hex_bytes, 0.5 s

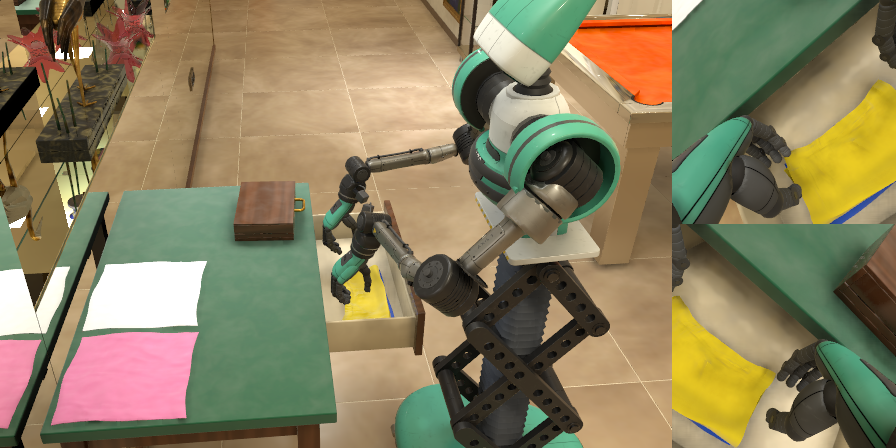R 29 1050 1569, 34 94 0, -92 33 -19, 35, tips 15 22 125, 21 72 125, 4 72 125, -12 72 122, -28 75 110. L 51 1049 1367, 33 94 7, 95 -32 -2, 35, tips 15 -22 124, 21 -72 125, 4 -72 125, -13 -73 121, -28 -74 109. Base. Camera 1806, 0 53 85, 100 0 0

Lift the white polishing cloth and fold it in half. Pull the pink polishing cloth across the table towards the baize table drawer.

83F7145E16D08148068F77FD7D97FF8018298007FF8308017FF83080180082C80081F8E15E592D7FD8188DC7FD8307FF8017D28017FF7D28017FF7D88017FF7DA800800800800
